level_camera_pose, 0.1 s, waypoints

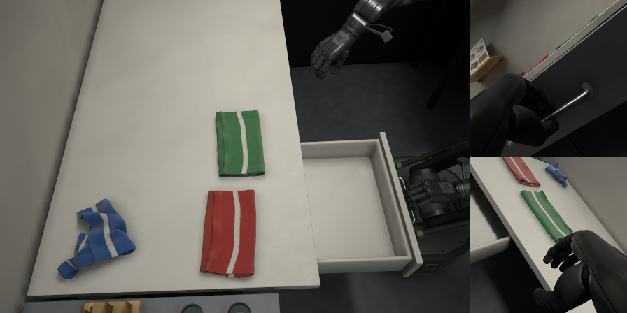R 259 906 904, -12 99 -7, -84 -14 -52, 40, tips 15 19 124, 21 74 125, 4 74 125, -12 75 121, -28 77 109. L 497 1129 571, -67 74 -2, 74 67 1, 0, tips 15 -38 124, 21 -53 125, 4 -51 125, -12 -56 121, -28 -53 109. Base. Camera 1833, -3 84 55, 100 4 0
R565726476488599493416486448040t500500500i500500500m500500500r500500500l500500500 L624782393433574498574567501000t500500500i500500500m500500500r500500500l500500500 B500500500

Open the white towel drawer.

R565726476488599493415486449040t500499500 L626781393434575499575566502000t505467483i499515492m501509495r500503499l501502499
